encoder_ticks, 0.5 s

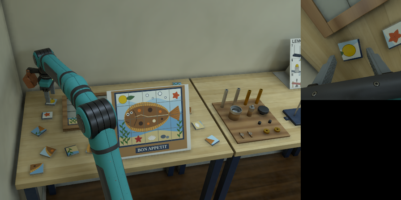R joints -31 24 75 0 81 -53, 775 431 45, 0 0 -100, -99 11 0, 65. Base. Camera -489 56 1010, 79 -9 -61, -6 -100 7
1694,2319,2904,2047,2966,1448,65,0,0,2048

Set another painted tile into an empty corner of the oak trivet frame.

1694,2321,2912,2049,2954,1441,65,0,0,2048
